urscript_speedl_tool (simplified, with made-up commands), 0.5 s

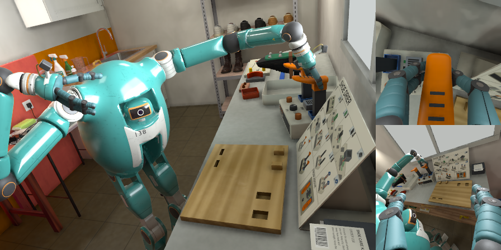R -312 200 731, 91 37 16, 3 34 -94, 126, tips 0 -75 146, 12 74 147, -12 74 147. L 430 428 1018, 39 92 -4, -10 0 -99, 28, tips 0 22 144, 12 -23 146, -12 -23 146. Base. Camera 644, -9 44 89, 98 20 0

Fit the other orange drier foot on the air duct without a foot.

right: speedl(in_tool([0.000, 0.000, 0.000, 0.00, 0.00, 0.00]), a=5)
right: rq_move(0)
right: set_thumb([0.000, 0.000, 0.000])
right: set_index([0.000, 0.000, 0.000])
right: set_middle([0.000, 0.000, 0.000])
left: speedl(in_tool([0.003, 0.001, -0.005, 0.00, 0.00, 0.00]), a=5)
left: rq_move(194)
left: set_thumb([0.000, 0.059, 0.025])
left: set_index([0.000, -0.051, 0.018])
left: set_middle([0.000, -0.050, 0.018])
set_base([0.000, 0.000, 0.000])
